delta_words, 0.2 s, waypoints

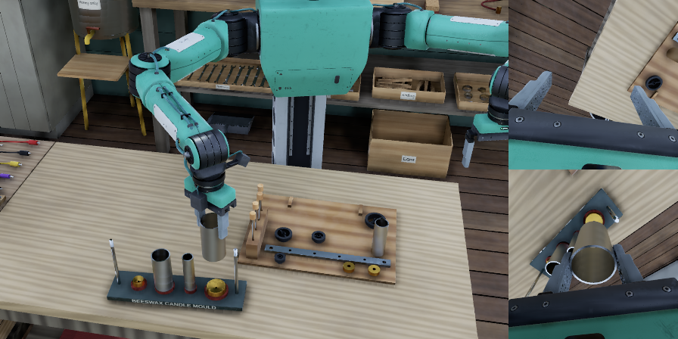R -100 920 1048, 0 100 0, 77 0 -64, 55. L 567 875 1235, 0 100 0, -100 0 -8, 110. Camera 1923, 0 59 81, 100 1 0

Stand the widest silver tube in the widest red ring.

R down 44 tipaway 0 close 10 L right 0
